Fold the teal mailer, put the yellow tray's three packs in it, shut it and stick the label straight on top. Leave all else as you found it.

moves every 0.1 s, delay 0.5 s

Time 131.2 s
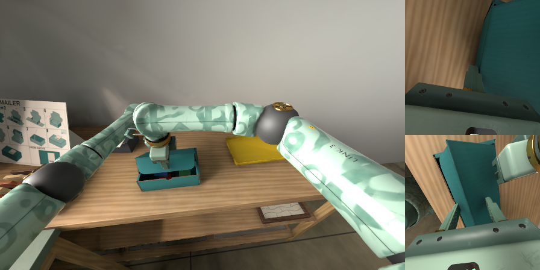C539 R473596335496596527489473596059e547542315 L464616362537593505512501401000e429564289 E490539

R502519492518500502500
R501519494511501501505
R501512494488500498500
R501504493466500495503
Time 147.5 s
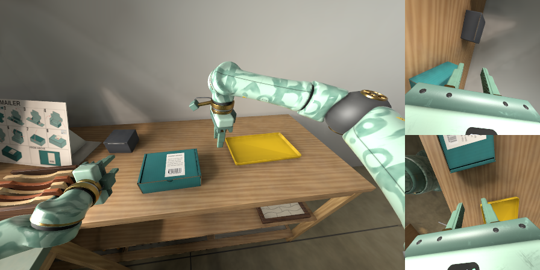C539 R521582345500600500484499599040e586535315 L428592326485534593495406534040e375562236 E490539

hold
hold
hold
hold
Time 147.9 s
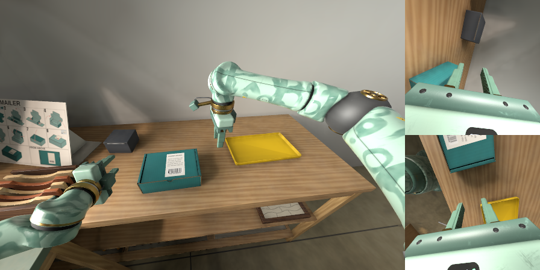C539 R521582345500600500484500599040e586535315 L428592326485534593495406534040e375562236 E490539

done
